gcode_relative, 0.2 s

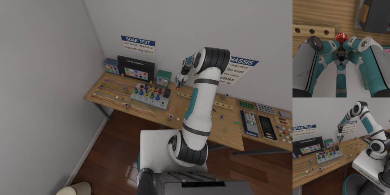R 643 -155 212, 0 -1 -100, 94 34 0, 21, tips 0 -19 146, 18 -5 146, 11 15 146, -11 15 146, -18 -5 147. Base. Camera 14 185 952, 55 -1 -84, -2 -100 0

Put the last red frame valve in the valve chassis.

G91 G1 X10.9 Y46.1 Z7.5 A0.2 B0.1 C1.8 S6.6
